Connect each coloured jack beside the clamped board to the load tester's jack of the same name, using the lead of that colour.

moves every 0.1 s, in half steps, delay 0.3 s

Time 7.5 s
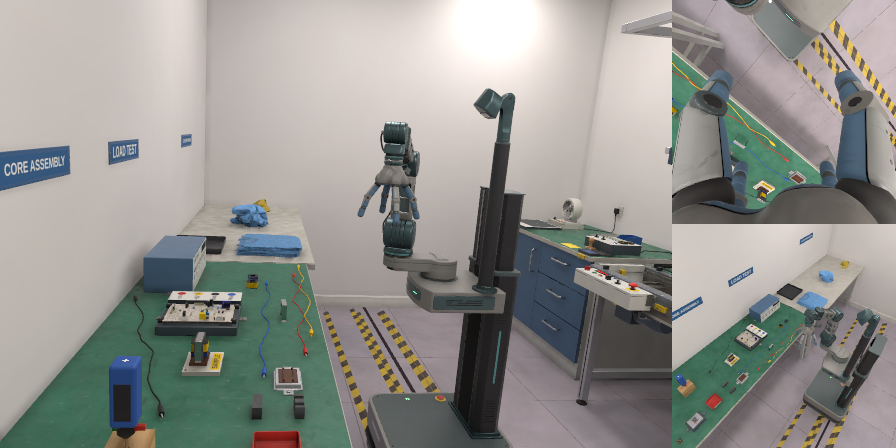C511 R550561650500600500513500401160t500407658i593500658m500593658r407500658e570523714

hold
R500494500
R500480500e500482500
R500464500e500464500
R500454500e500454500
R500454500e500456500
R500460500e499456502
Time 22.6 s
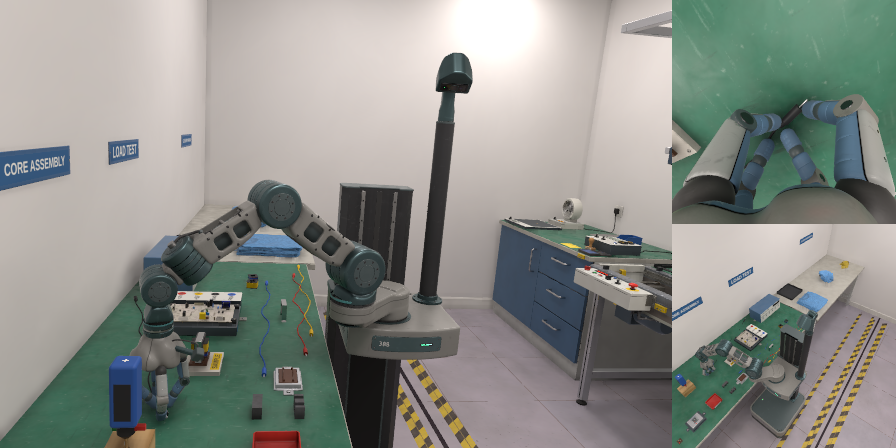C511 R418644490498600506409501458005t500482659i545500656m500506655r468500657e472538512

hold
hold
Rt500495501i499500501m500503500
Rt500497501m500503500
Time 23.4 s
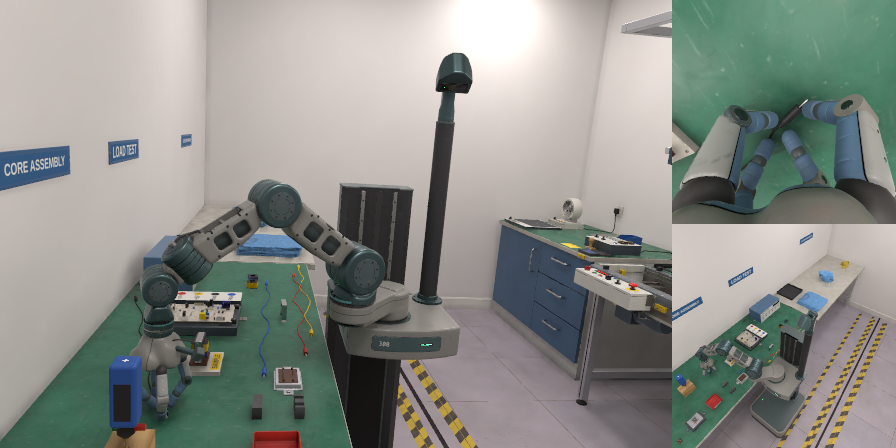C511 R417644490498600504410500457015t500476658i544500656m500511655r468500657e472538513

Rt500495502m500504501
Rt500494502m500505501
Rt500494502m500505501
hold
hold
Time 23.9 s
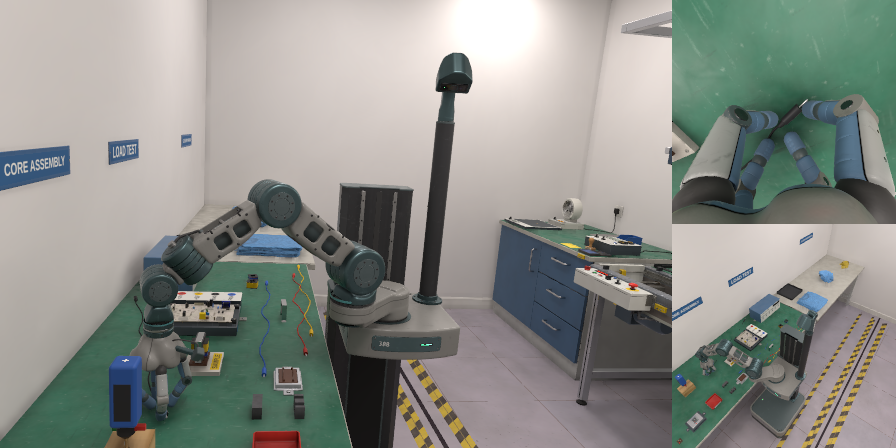C511 R417644490498600505410500457020t500476658i544500656m500515655r468500657e472538513

R499498504
R501476503504498501500
R508458501505492504500t500503499m500503501
R516450497505488504500
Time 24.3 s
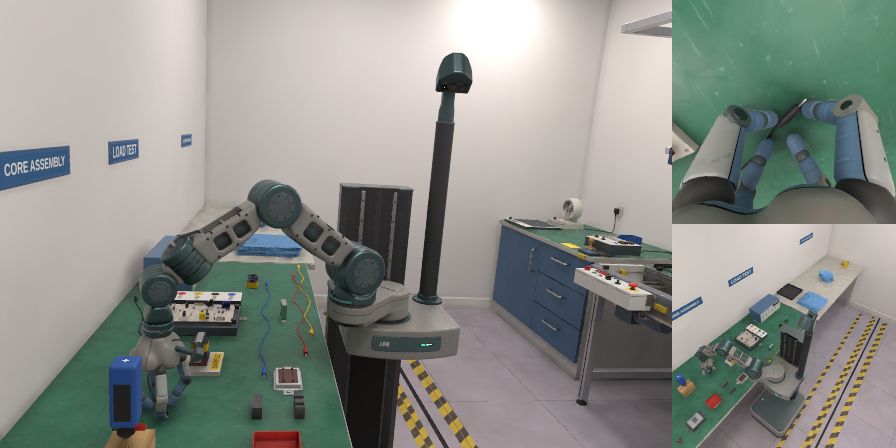C511 R417644490498600505410500457025t500475659i544500657m500519656r468500657e472538513

R514466497504490501500t500505498
R507486498t500503499
hold
R500500500
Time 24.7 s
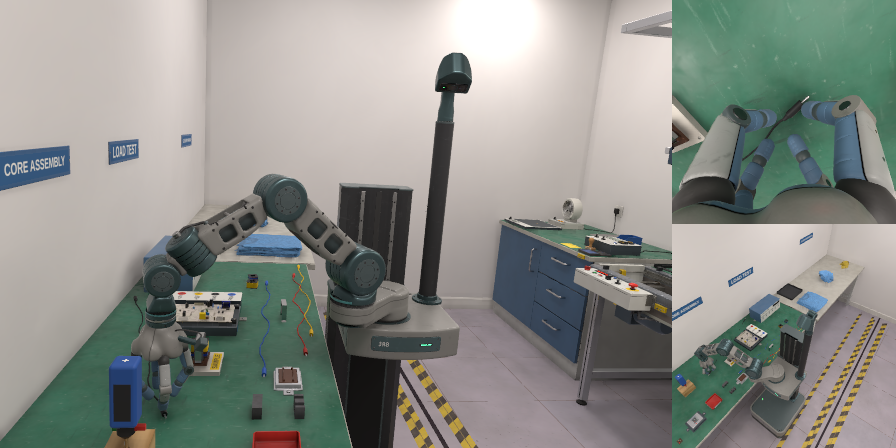C511 R419636490496600507412500452027t500475659i543500657m500521657r468500657e477533513

hold
R498506499500498500500
R499524497
R500540496498498499500
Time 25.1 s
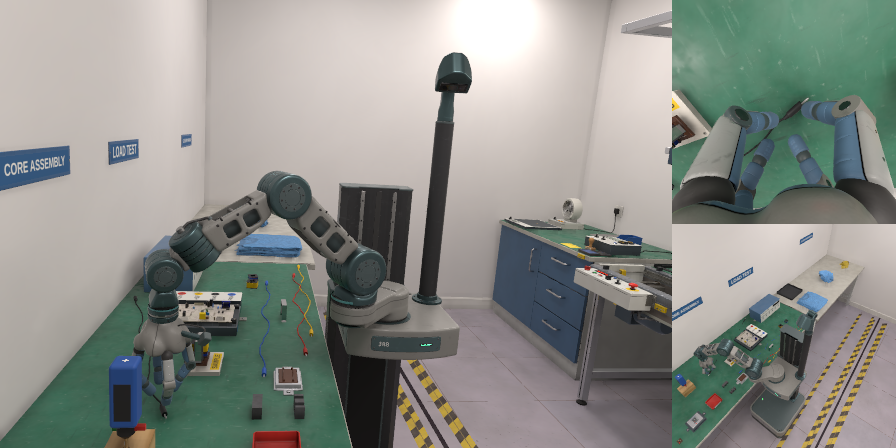C511 R419635490496600508413500452025t500477658i543500657m500522657r468500657e477533513

R499540497
R499530502
R499516502
hold
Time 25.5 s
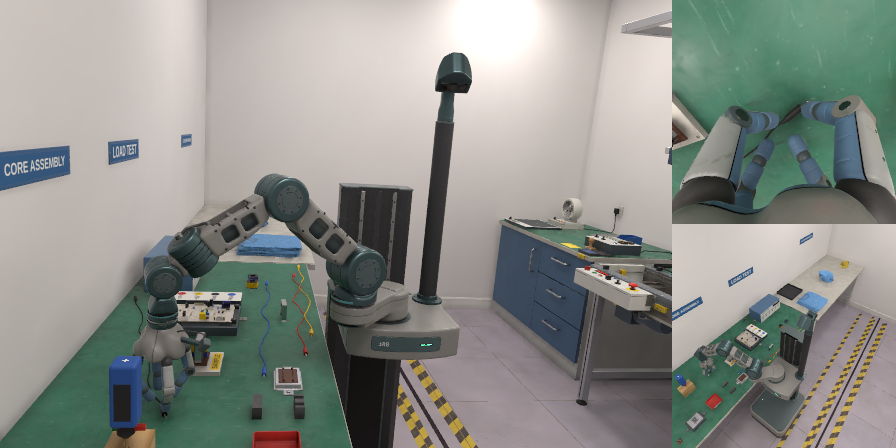C511 R419641490496600507413500450025t500477658i543500657m500522657r468500657e474536512

R499506502500500500500
hold
Rt500503499m500498500
Rt500504500m500497500
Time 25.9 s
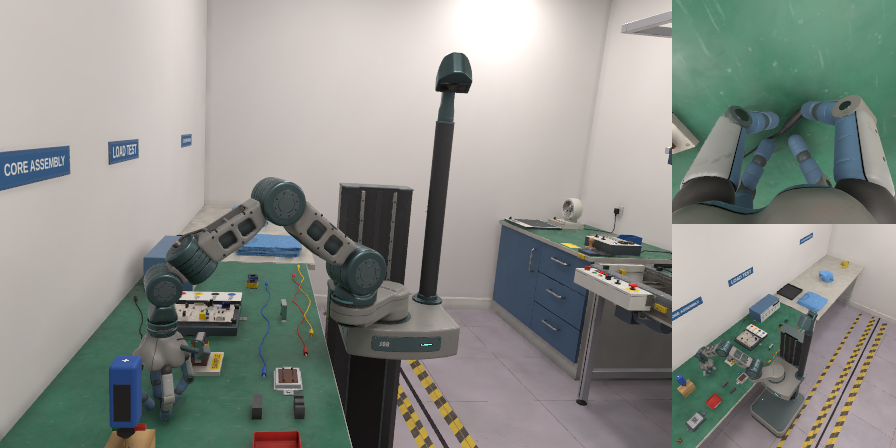C511 R419643490496600506413500450025t500477658i543500657m500522657r468500657e474536512

hold
Rt500504500m500497500
Rt500504500m500497500
hold
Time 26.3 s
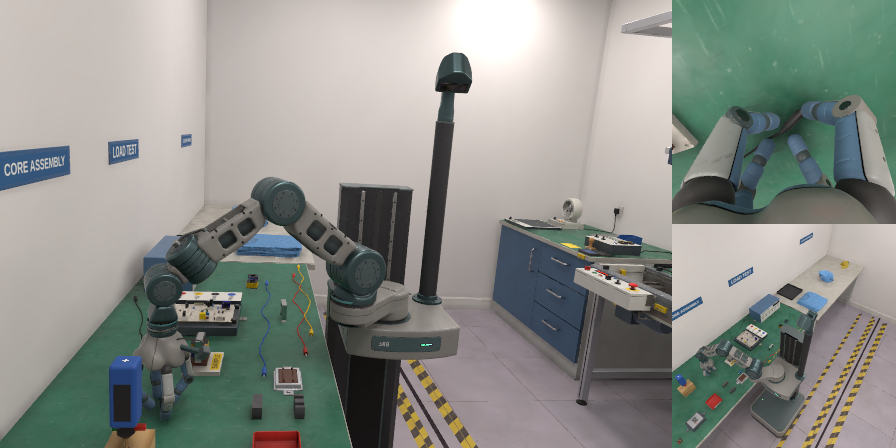C511 R419643490496600506413500450020t500480658i543500657m500520657r468500657e474536512

Rt500504500m500497500
Rt500504500m500497500
hold
Rt500503499m500497500
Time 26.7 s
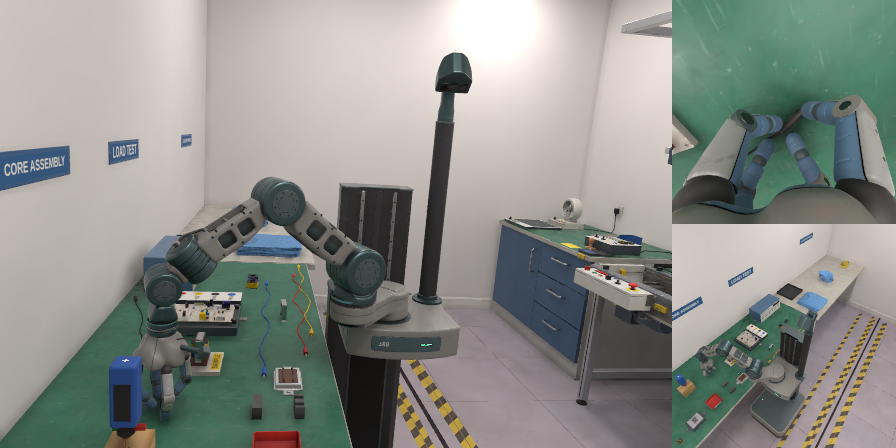C511 R419643490496600506413500450013t500485658i543500657m500517657r468500657e474536512

Rt500504499m500497500
Rm500497499
Rt500503499m500496499
Rm500495498
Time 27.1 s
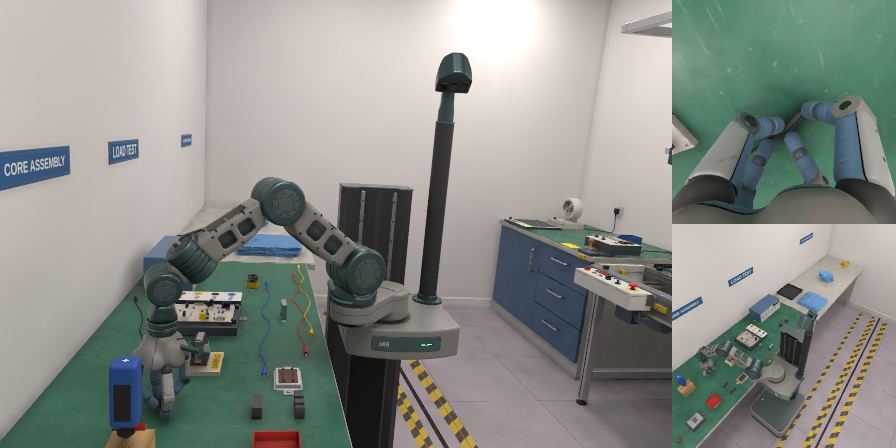C511 R419643490496600506413500450006t500488658i544500657m500513657r468500657e474536512

Rt500499499
Rt500496500m500495498
Rm500494497
Rt500497500m500494497
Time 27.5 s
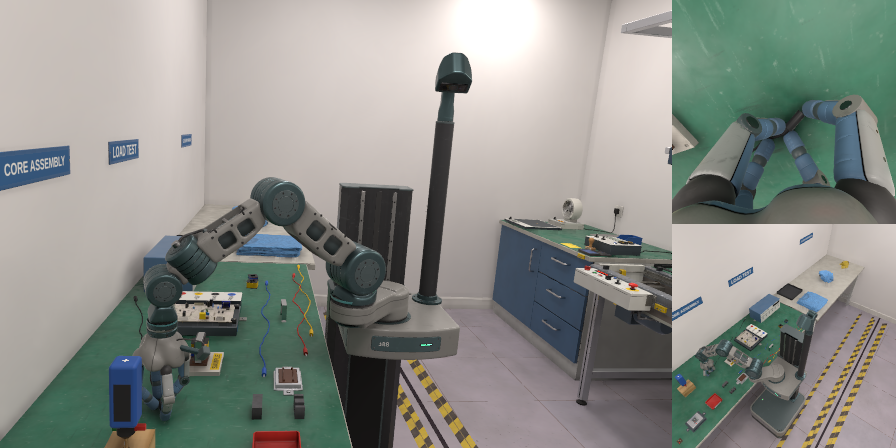C511 R419643490496600506413500450004t500489658i545500657m500512657r468500657e474536512

Rt500499500m500494497
Rt500502499
hold
hold
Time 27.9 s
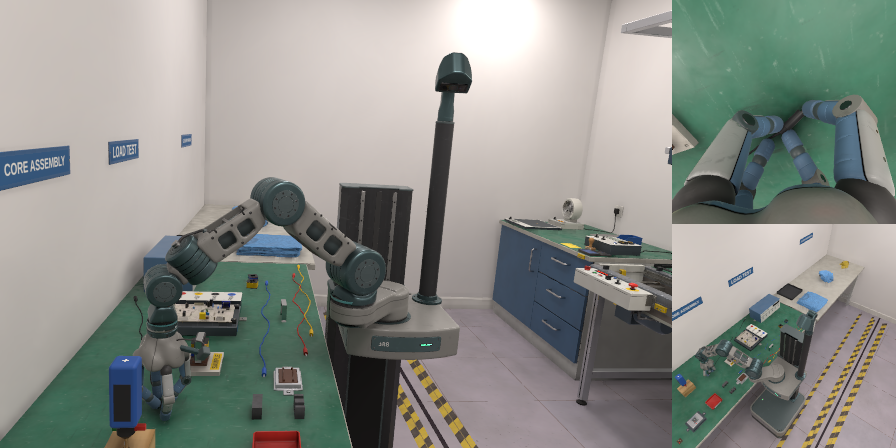C511 R419643490496600506413500450005t500484658i545500657m500508656r468500657e474536512

hold
hold
R500490500
R500476500
R498464499t500503500m500497499
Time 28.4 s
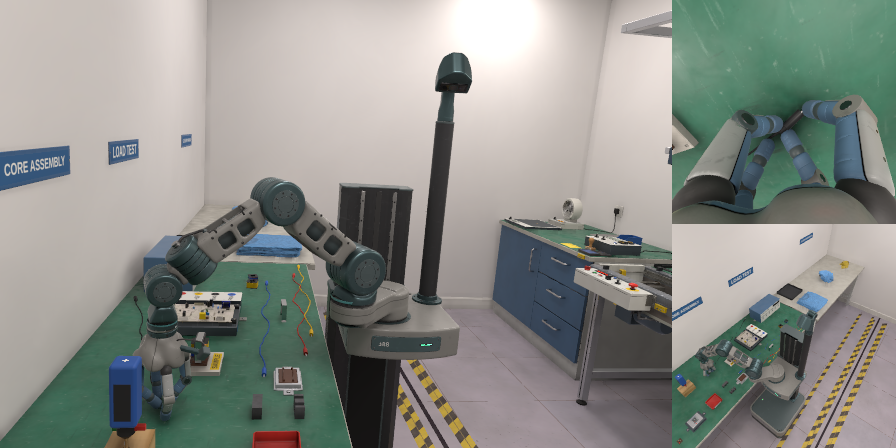C511 R419643490496600506413500450004t500485658i545500657m500508655r468500657e474536512

R501460498t500504500m500496498
R500474500t500504500m500496498
R500490500t500505499m500495498
Rt500506498
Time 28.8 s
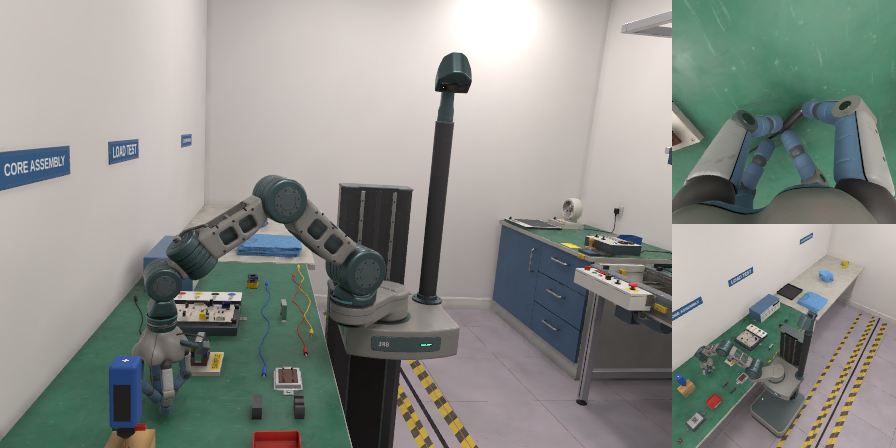C511 R419638490496600506413500450004t500485658i544500657m500508656r468500657e476533513

Rt500507497m500494497
hold
R501486498
R504460495497500501500
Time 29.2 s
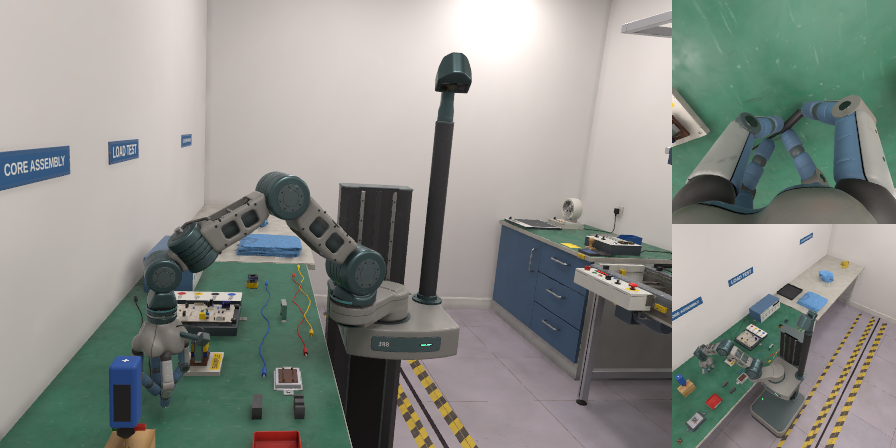C511 R419636490496600507413500450003t500487659i544500657m500509657r468500657e476533513

R505430491495502502500
R508408490493506502500
R507398486489510502500
R508394484483512505500
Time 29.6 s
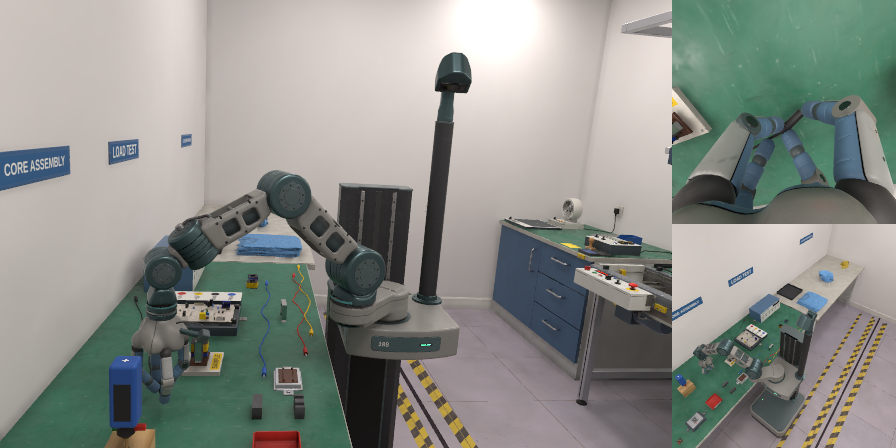C511 R419631489495600505413499450003t500487659i544500657m500509657r468500657e479530514

R509394482478516507500
R509394482474518507500
R509396480470520506500
R510396478468522507500
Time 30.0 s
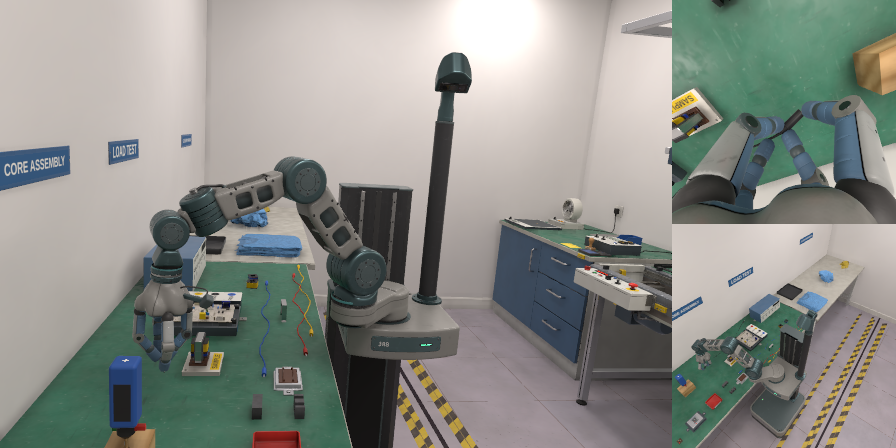C511 R421609486492600496410491457003t500487659i544500657m500509657r468500657e488521520

R508396477465524508500
R509396476462526510500
R507398475462526511500
R508398473462526511500
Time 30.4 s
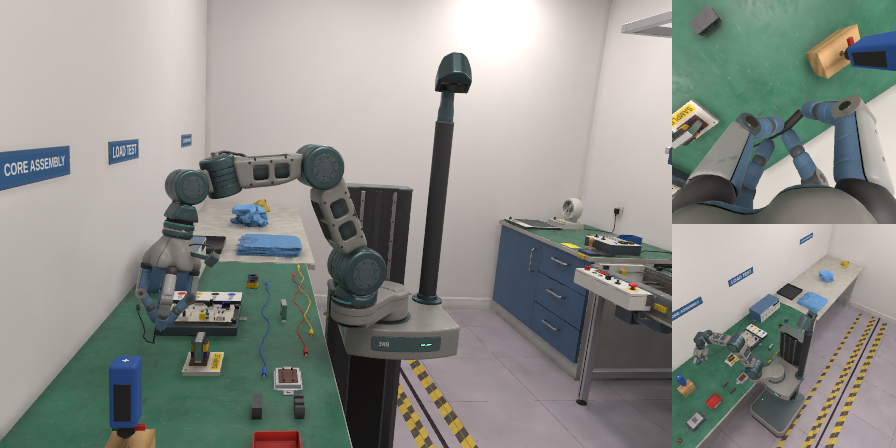C511 R422587481484596477406478475003t500487659i544500657m500509657r468500657e497515528

R508398471462526511500
R508398471462526510500
R506398472464524510500
R504398472467522509500
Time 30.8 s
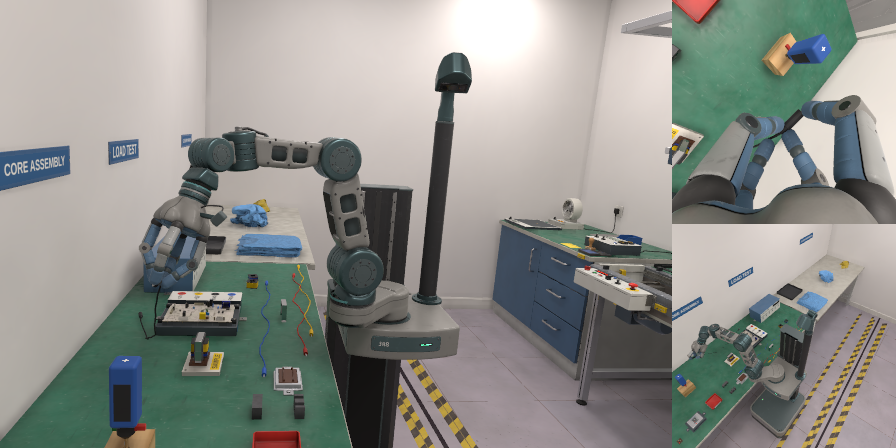C511 R424565475470585457406467500003t500487659i544500657m500509657r468500657e507512534

R503398475469520508500
R499396478474518507500
R493398489478514507500
R487402501483512506500
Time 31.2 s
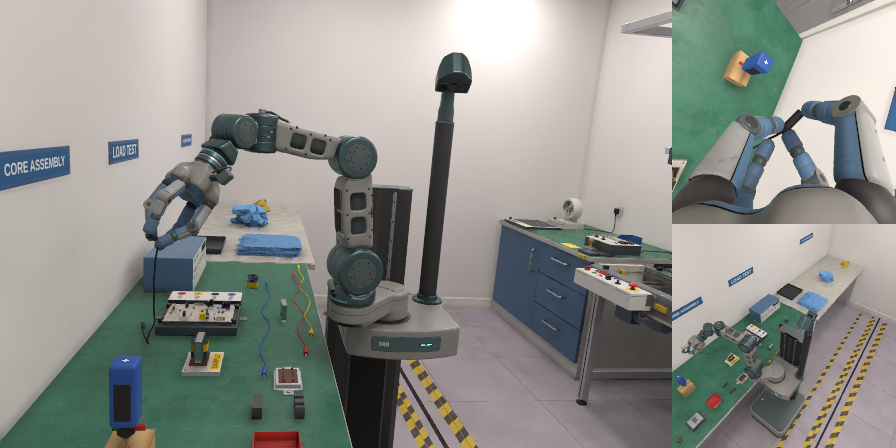C511 R425544468456570444410464525003t500487659i544500657m500509657r468500657e515511536

R483418513488508504500
R483438517490506503500
R488464515
R495484507
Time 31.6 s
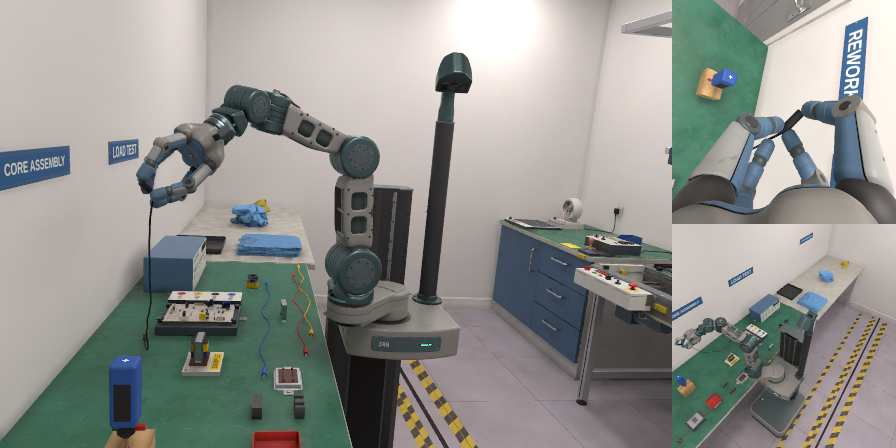C511 R423522467447560440415465540003t500487659i544500657m500509657r468500657e511511537

R499496502
hold
hold
hold
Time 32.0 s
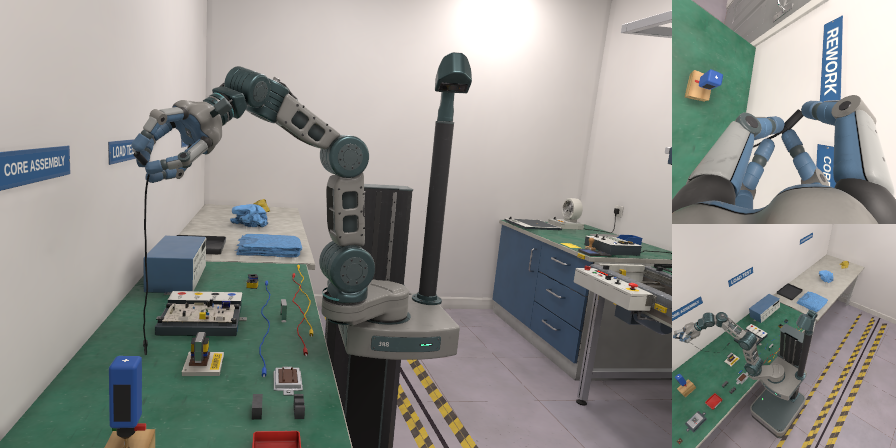C511 R421516469445558439416465542003t500487659i544500657m500509657r468500657e508511539

hold
hold
hold
hold
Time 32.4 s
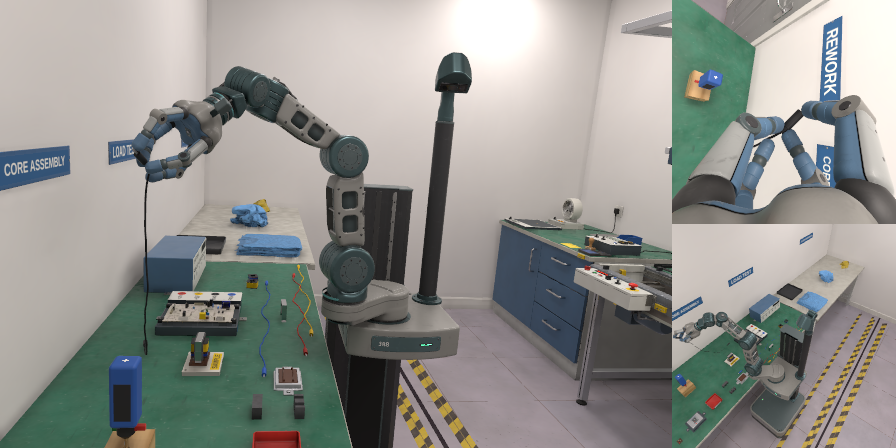C511 R421516470446558439416465542003t500487659i544500657m500509657r468500657e508511539

hold
R497500503
R487498525
R474500552
R460510585499500502500
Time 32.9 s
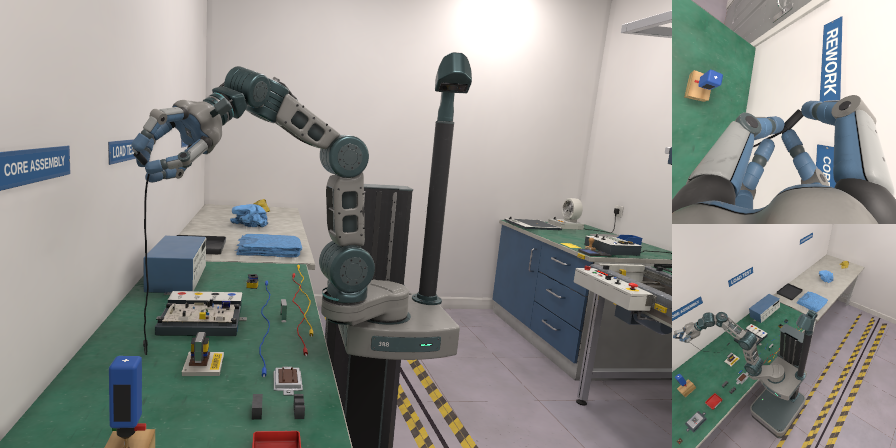C511 R421516470446558439416465542003t500487659i544500657m500509657r468500657e508511539

R452524606504498501500
R455540618508496503500e472502541
R456552620512494502500e474502537
R463562618516492502500
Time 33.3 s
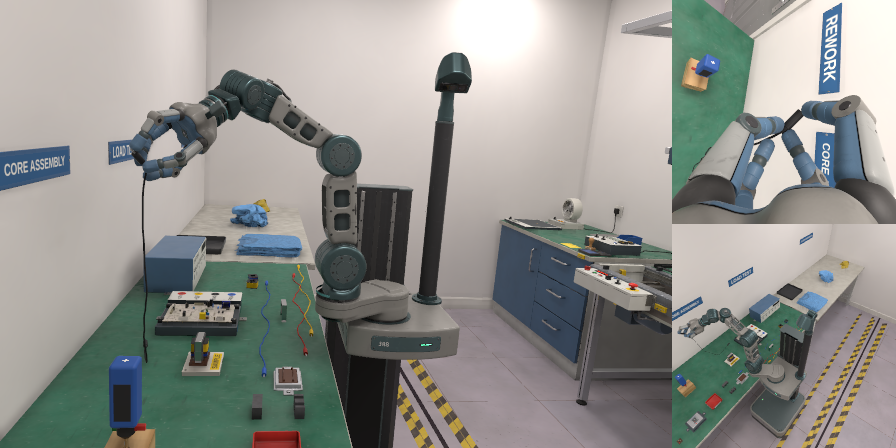C511 R413518485445558440417464542003t500487659i544500657m500509657r468500657e504511547

R467568620520490503500
R469574619524490505500
R475576614528488504500
R480578612534488506500
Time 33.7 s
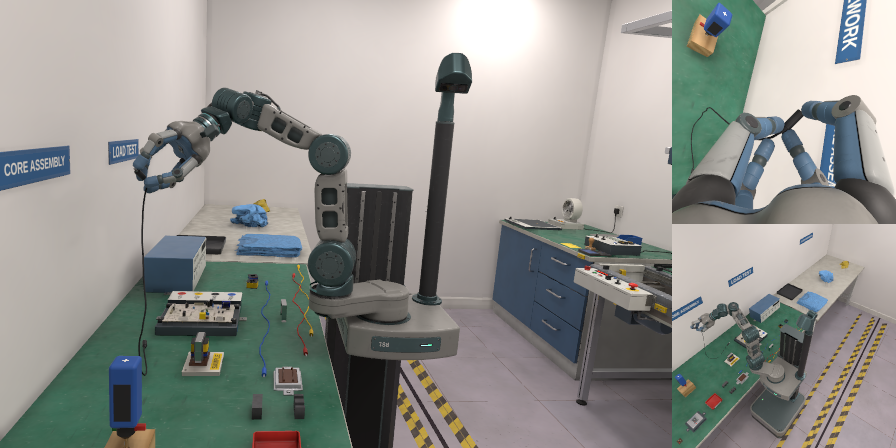C511 R405530510447562443416458533003t500487659i544500657m500509657r468500657e499511554

R481580615538486507500
R486580612542484507500
R491580612547484506500
R493580611552482509500
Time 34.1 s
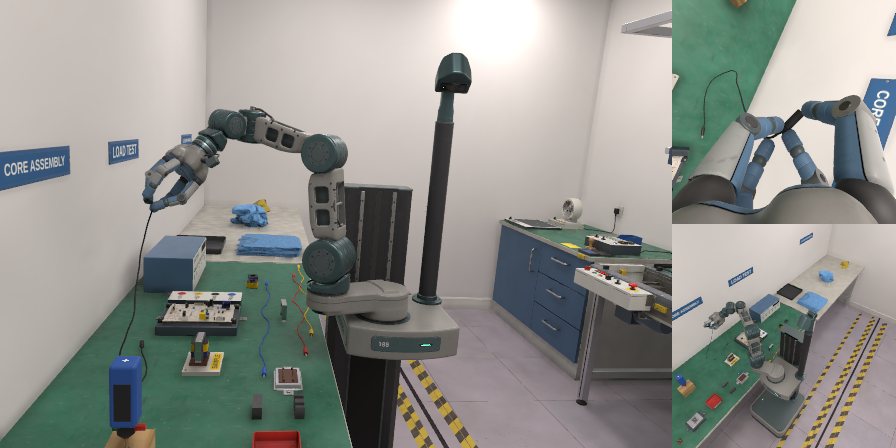C511 R401547535448571453416448514003t500487659i544500657m500509657r468500657e497511559

R496580609555482507500
R498578610557482506500
R502576611558482504500
R504572612559482502500
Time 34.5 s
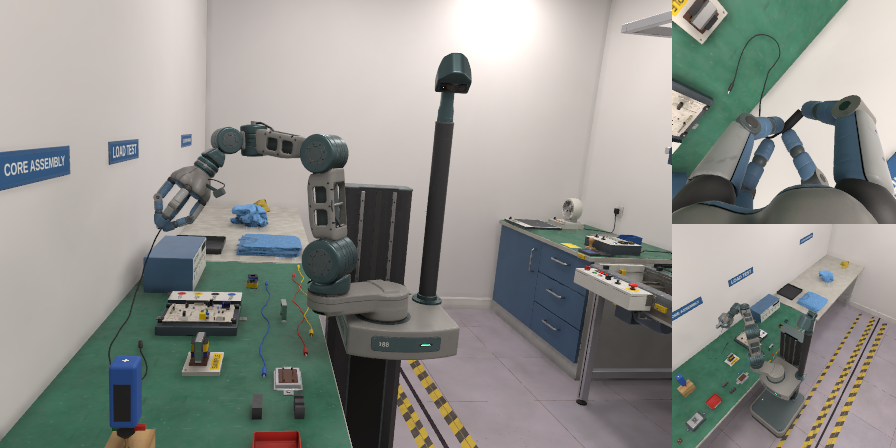C511 R399564558449581473419444484003t500487659i544500657m500509657r468500657e497512558

R505570615560482499500
R506568617558482498500
R509566620556482497500
R511562626551484495500
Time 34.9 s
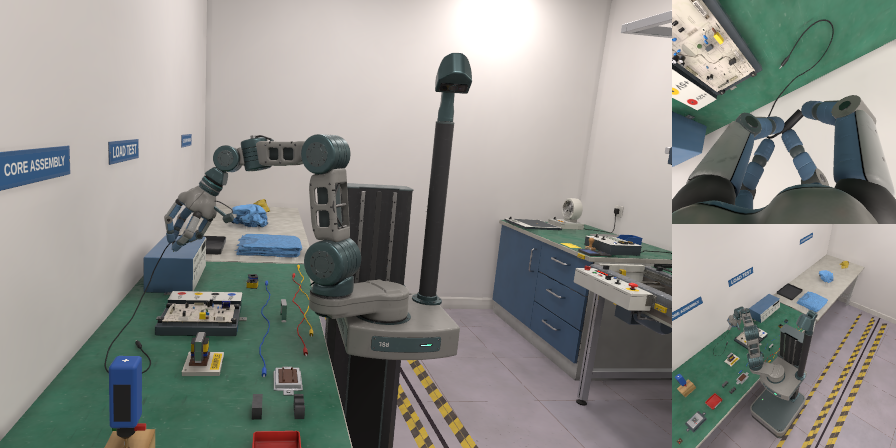C511 R399580583449586499425455452003t500487659i544500657m500509657r468500657e497512556

R513558628547486494500
R513556628540486496500
R513556626536488496500
R514558629529490498500
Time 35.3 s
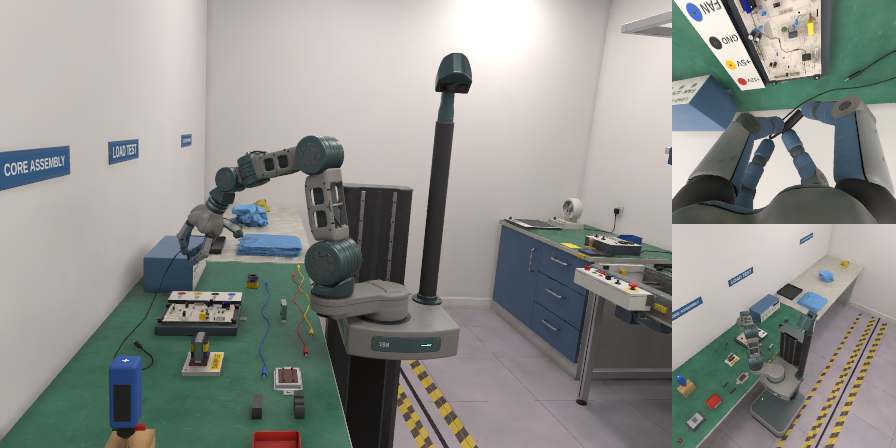C511 R401593609451584523431478431003t500487659i544500657m500509657r468500657e492513560

R513564622522492498500
R511570604515496499500
R509574584511498500500
R505566555508498501500
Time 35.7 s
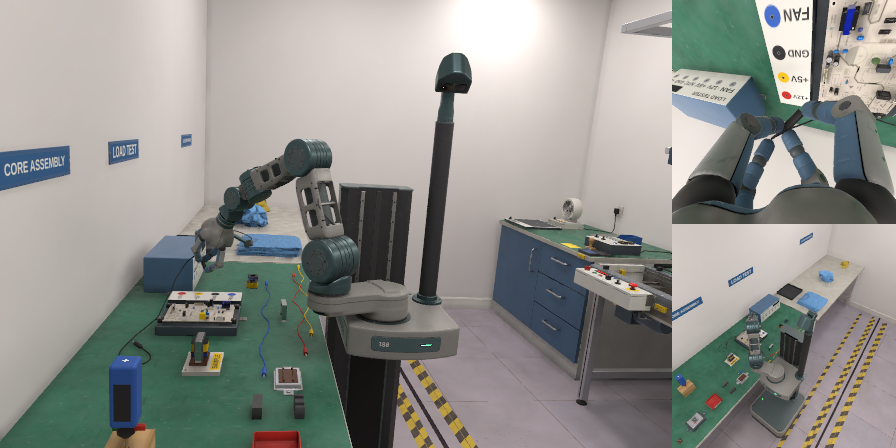C511 R405606635451580535437495422003t500487659i544500657m500509657r468500657e484517573

R503550533
R500526513
hold
hold
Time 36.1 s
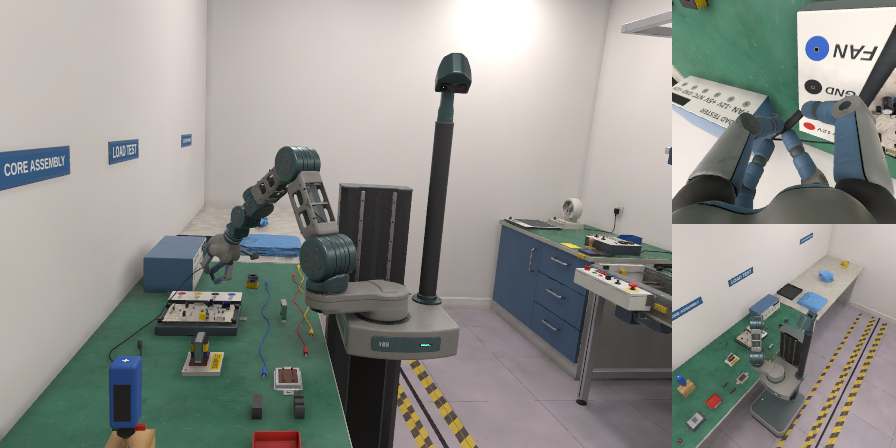C511 R406620649451578538438500421003t500487659i544500657m500509657r468500657e478522585

hold
R500500500
R500502500
R496516499504500506500
R492530497507498509500
